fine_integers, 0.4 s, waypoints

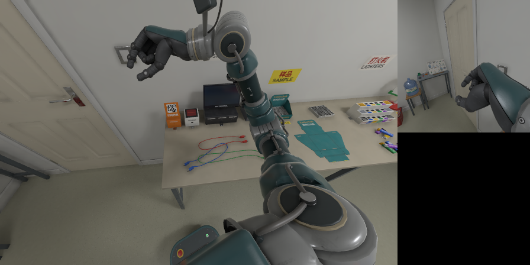R 469 -52 1389, 5 80 -59, 87 25 42, 13, tips 15 27 124, 15 66 126, 6 44 74, -10 40 66, -22 39 60. Base. Head -27 51. Camera 121 -39 1540, 56 -29 -78, -45 -89 0
46938,-5166,138890,-12910,-21222,-11103,1306,1508,2673,12415,1494,6609,12571,619,4350,7445,-992,4040,6623,-2161,3915,5990,0,0,0,-4708,8852

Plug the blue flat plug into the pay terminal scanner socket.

43842,-3476,136863,-11454,-17491,-9851,1358,1464,2622,12423,1464,6657,12574,679,4344,7400,-996,4039,6628,-2142,3924,5993,-13,-4,1,-4706,8852
